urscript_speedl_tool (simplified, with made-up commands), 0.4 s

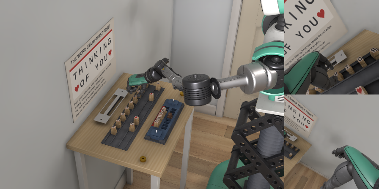R 243 661 1636, 0 100 0, -93 0 38, 96, tips 15 -12 123, 21 106 124, 4 106 125, -13 107 122, -28 104 102. L -34 1038 1385, -16 99 6, 91 17 -37, 10, tips 15 -29 124, 15 -65 125, 7 -43 74, -10 -40 66, -21 -40 59. Base. Camera 1939, 0 60 80, 100 0 0

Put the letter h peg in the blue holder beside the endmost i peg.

right: speedl(in_tool([0.000, 0.000, 0.000, 0.00, 0.00, 0.00]), a=5)
right: rq_move(0)
right: set_thumb([0.000, 0.000, 0.000])
right: set_index([0.000, 0.000, 0.000])
right: set_middle([0.000, 0.000, 0.000])
right: set_ring([0.000, 0.000, 0.000])
right: set_little([0.000, 0.000, 0.000])
left: speedl(in_tool([0.000, 0.005, 0.037, 0.00, 0.00, 0.00]), a=5)
left: rq_move(228)
left: set_thumb([0.000, 0.000, 0.000])
left: set_index([0.000, 0.000, 0.000])
left: set_middle([0.000, 0.000, 0.000])
left: set_ring([0.000, 0.000, 0.000])
left: set_little([0.000, 0.000, 0.000])
set_base([0.000, 0.000, 0.000])
